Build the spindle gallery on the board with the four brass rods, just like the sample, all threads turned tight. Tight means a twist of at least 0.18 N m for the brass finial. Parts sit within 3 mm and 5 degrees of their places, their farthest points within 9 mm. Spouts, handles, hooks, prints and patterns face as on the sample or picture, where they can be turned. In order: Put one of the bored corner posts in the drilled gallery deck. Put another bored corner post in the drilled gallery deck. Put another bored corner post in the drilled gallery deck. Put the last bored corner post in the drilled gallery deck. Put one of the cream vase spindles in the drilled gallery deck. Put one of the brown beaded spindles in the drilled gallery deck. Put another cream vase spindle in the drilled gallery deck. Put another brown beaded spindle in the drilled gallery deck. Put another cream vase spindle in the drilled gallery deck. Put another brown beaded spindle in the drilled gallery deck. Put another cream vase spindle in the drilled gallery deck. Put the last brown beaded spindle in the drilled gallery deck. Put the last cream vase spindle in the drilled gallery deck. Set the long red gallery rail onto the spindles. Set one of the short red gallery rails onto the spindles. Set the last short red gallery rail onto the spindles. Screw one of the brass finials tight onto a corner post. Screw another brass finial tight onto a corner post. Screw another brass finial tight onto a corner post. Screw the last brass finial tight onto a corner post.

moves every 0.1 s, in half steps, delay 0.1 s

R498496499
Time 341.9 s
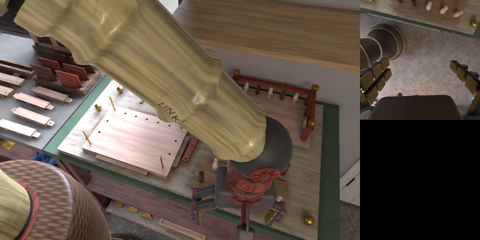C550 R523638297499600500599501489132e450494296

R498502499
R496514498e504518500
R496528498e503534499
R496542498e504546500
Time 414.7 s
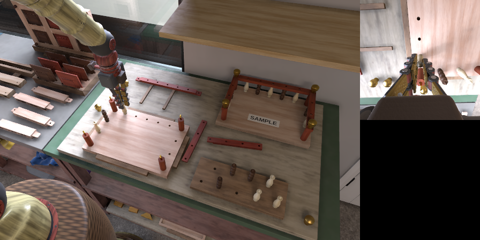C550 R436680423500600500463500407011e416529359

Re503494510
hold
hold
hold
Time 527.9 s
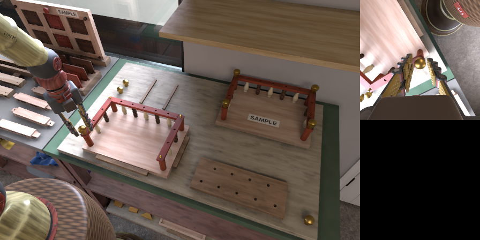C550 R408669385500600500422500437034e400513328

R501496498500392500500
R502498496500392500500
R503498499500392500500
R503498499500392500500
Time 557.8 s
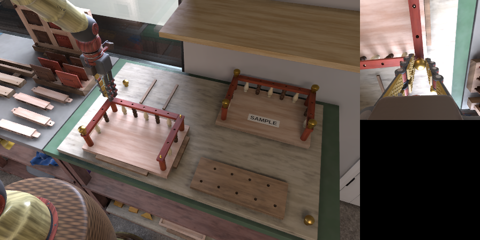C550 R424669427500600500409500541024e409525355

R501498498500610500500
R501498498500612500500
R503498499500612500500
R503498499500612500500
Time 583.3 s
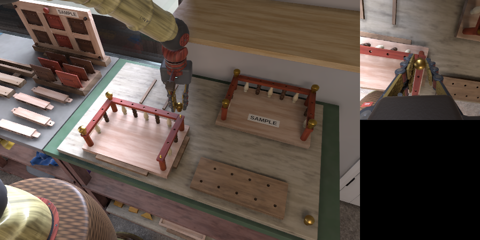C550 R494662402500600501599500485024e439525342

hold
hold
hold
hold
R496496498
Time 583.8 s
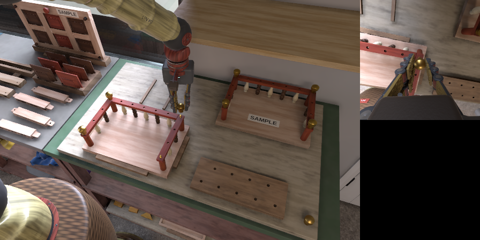C550 R495662401500600499599500488024e439526342

hold
R494496500
hold
hold
R499496497
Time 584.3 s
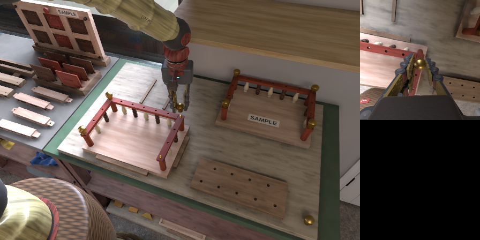C550 R494662401500600499599500488024e439526342

R499498497
R498506495
R495516491
R494518493503498499500
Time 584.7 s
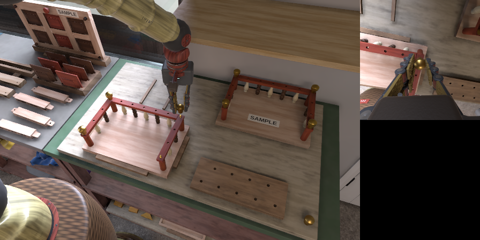C550 R494663401500600499599500488024e440526342

R497514497
R499510497500500500500
R498510499
R498508499
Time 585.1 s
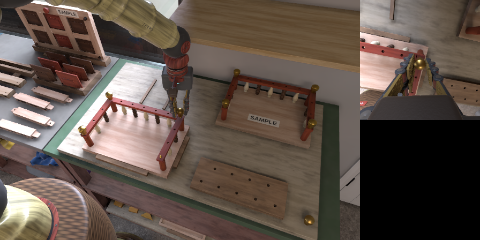C550 R494667400500600500599500488024e441527343

R497506497
R497502497
R497500497
hold
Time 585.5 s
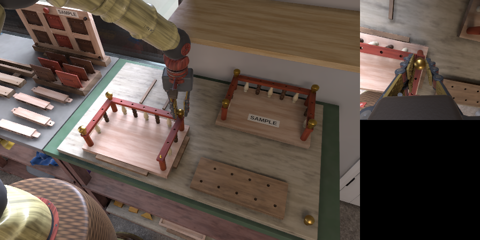C550 R494669400500600500599500488025e441528344

hold
R497500497500544500500
R497500497500588500500
R497500497500606500500
R497500497500608500500
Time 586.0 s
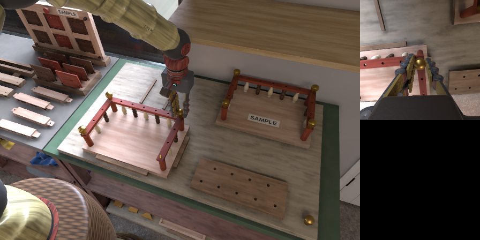C550 R494669400500600500591500458025e441528344

R497500497500608500500
R496500498502608501500
R496500498502608501500
R496500498500608500500
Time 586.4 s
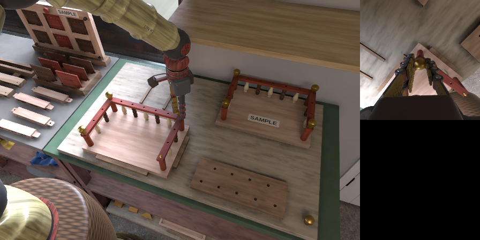C550 R494669400500600500524500403025e441528344

R496500498500606500500
R496500498502606501500
R496500498502608501500
R496500498500608500500
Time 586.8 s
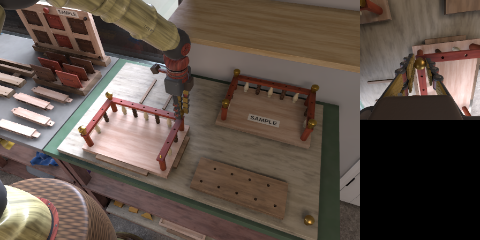C550 R494669400500600500448500414025e441528344

R496500498502608501500
R496500498502608501500
R496500498500608500500
R496500498500608500510
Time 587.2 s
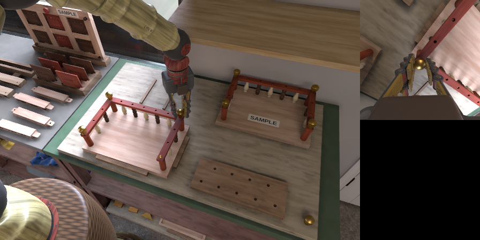C550 R494669400500600500405500468025e441528344

R498500499500608500500
R498500499500600500500
R498500499500564500500
hold
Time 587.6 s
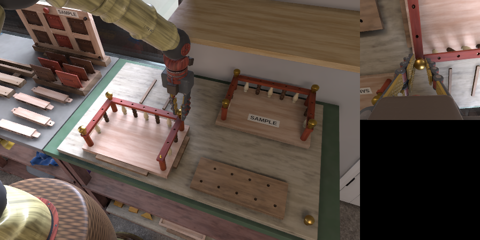C550 R494669400500600500412500548025e441528344

hold
hold
hold
hold
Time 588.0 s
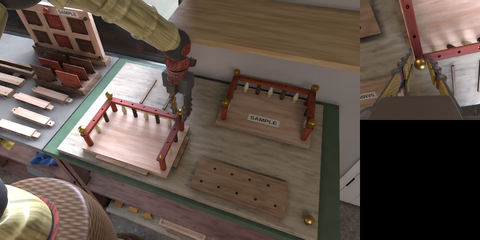C550 R494669400500600499415500552035e441528344

hold
hold
R498496499501454498500
R496496498501408498500
R496496498500390500500
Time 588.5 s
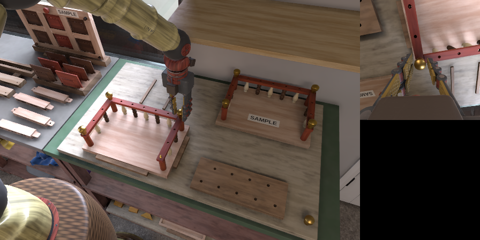C550 R494669400500600500409500540035e441528344

R497496497500388500500
R499496497500388500500
R499496497500388500500
R498496499500388500500
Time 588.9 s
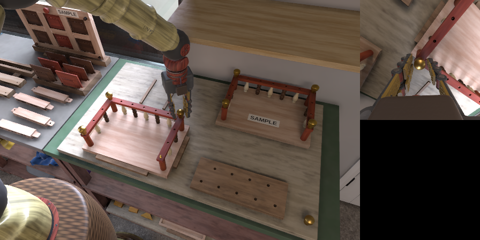C550 R494669400500600500408500460035e441528344

R498498499500390500500
R496498498500390500500
R497496497500388500500
R499496497501388498500
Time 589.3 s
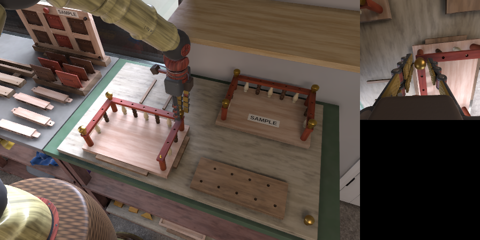C550 R494669400500600500468500405035e441528344

R499496497501388498500
R497496497500388500500
R498496499500388500500
R498496499500388500500
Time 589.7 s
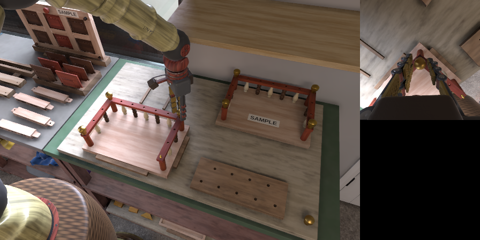C550 R494669400500600500549500413035e441528343

R498498499499388497500
R499496497501388498500
R497496497500388500500
R497496497500390500500
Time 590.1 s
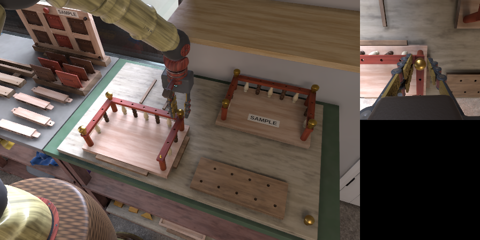C550 R494669400500600500597500478035e441528344

R498498499501390498500
R498496499501388498500
R496496498498388499500
R497496497500388500500
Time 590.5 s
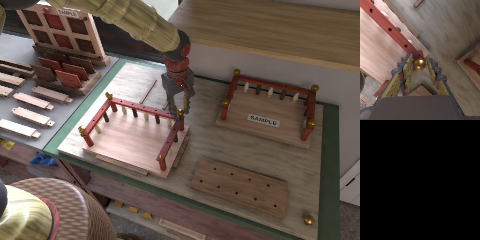C550 R494669400500600500582500557035e441528343

R498498499500388500500
R499496497501388498500
R498496499501388498500
R496496498500388500500
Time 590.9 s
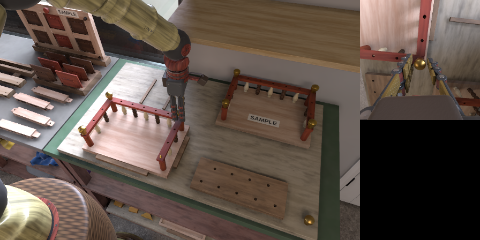C550 R494669400500600500513500599035e441528344

R496496498500396500479
R499496497500434500500
R499496497500474500500
hold
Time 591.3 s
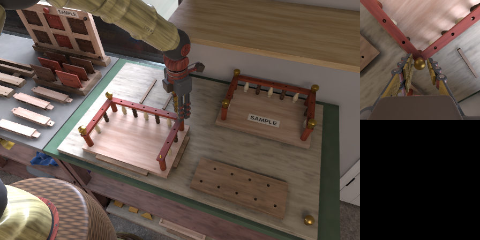C550 R494669400500600500446500584035e441528344

hold
hold
hold
hold
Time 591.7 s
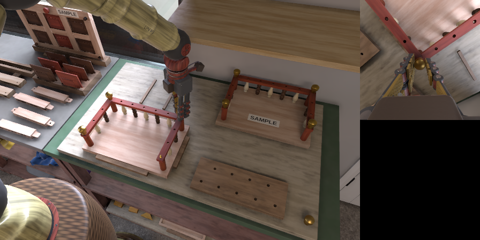C550 R494669400500600500444500583025e441528344

R497496497500546500500
R497496497500592500500
R497496497500610500500
R497496497500612500500
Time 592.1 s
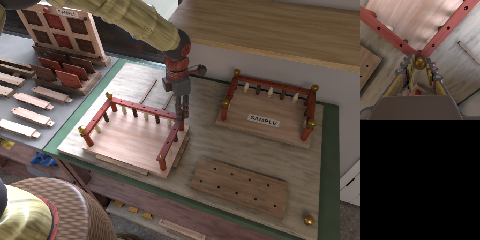C550 R494669400500600500474500597024e441528344

R497496497500612500500
R497496497500612500500
R497496497500612500500
R497496497500612500500
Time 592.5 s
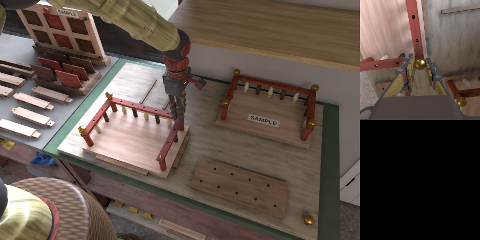C550 R494669400500600500554500584024e441528344

R497496497500612500500
R496496498500612500500
R496496498500612500500
R496496498502612501500
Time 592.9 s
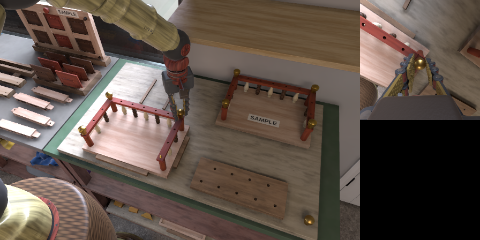C550 R494669400500600500599500516024e441528344

R496496498502612501500
R496496498500612500500
R496496498502612501500
R496496498502612501500
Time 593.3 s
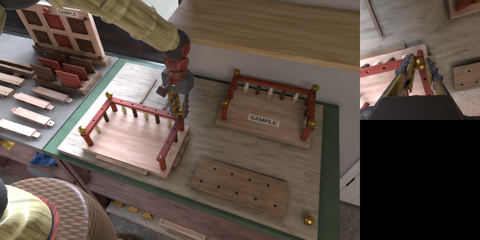C550 R494669400500600500578500437024e441528344

R496496498500612500500
R496496498502612501500
R496496498502612501500
R496496498502612501500
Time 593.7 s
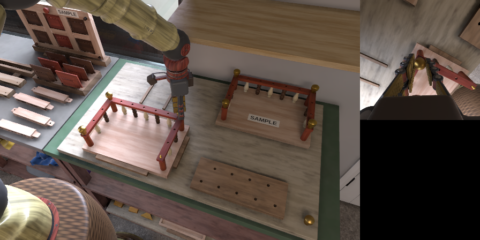C550 R494669400500600500506500400024e441528344

R496496498502612501500
R496496498502612501500
R496496498502614501500
R498496499502614501500
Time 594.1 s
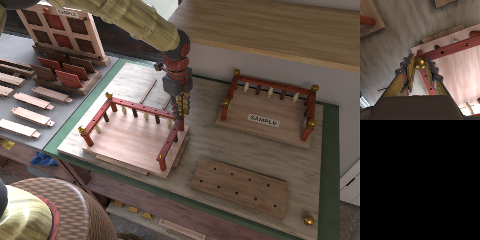C550 R494669400500600499430500429024e441528344

R498496499502612501500
R498496499500612500511
R498496499500612500500
R498496499503604499500
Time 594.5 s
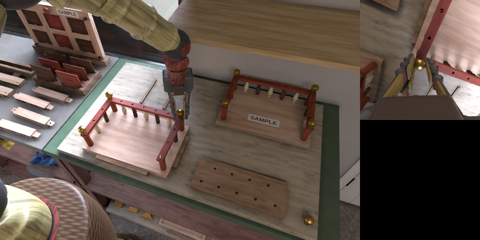C550 R494669400500600499400500505024e441529344

R498496499503566499500
R498494499500524500500
R497496497
hold
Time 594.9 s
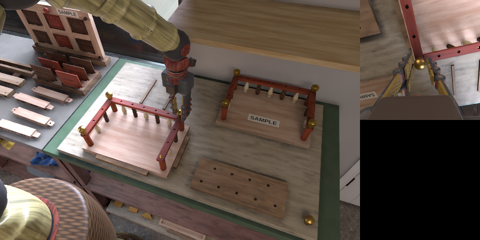C550 R494669400500600500415500552031e441528344

hold
hold
R498496499500454500500
R498496499500408500500
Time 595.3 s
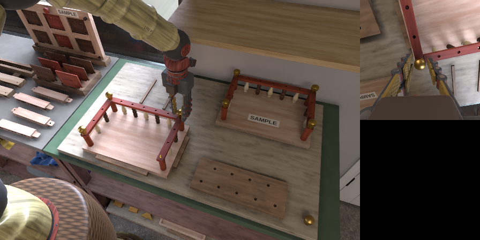C550 R494669400500600500413500549035e441528344

R498496499501390498500
R497496497501388498500
R497496497500388500500
R499496497500388500500
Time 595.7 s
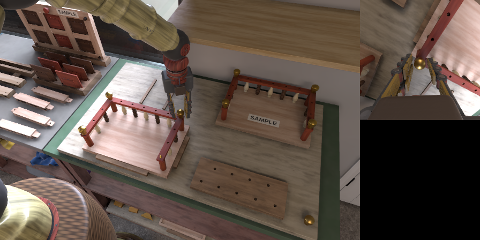C550 R494669400500600500405500470035e441528344

R498496499500388500500
R498498499500388500500
R498496499500388500500
R497496497500388500500
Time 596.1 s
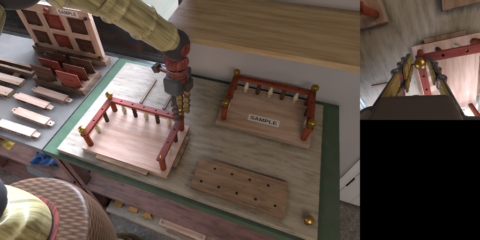C550 R494669400500600500458500409035e441528344

R497496497501388498500
R497498497501388498500
R498496499500390500500
R498496499500390500500
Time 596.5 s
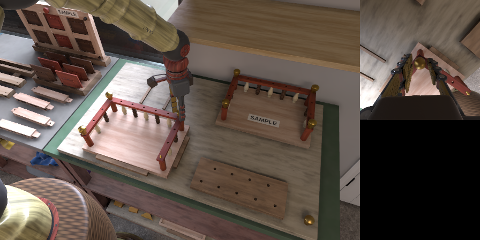C550 R494669400500600500530500405035e441528343

R499496497500388500500
R499496497499388497500
R498496499501388498500
R496496498500388500500
